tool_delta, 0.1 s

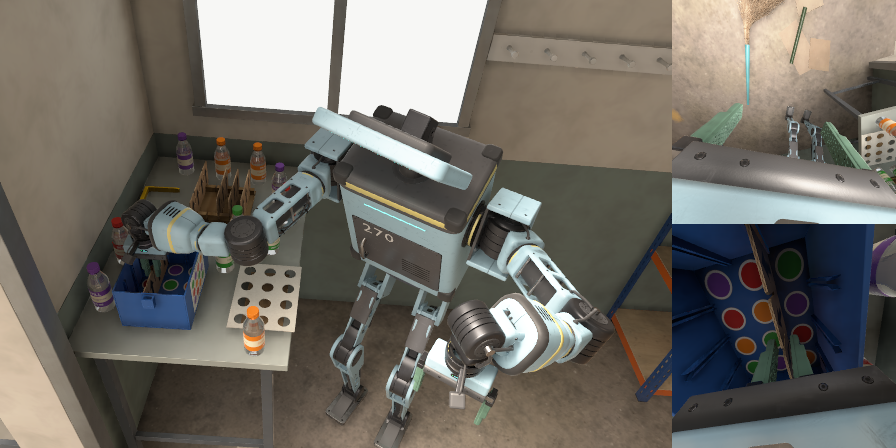R -444 1162 1064, 1 100 0, -100 0 3, 18. L 266 878 523, 0 100 0, -85 0 52, 110. Base. Camera 1255, 5 66 75, 100 -7 0

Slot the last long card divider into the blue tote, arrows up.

R500500484 L500500500 B500500500
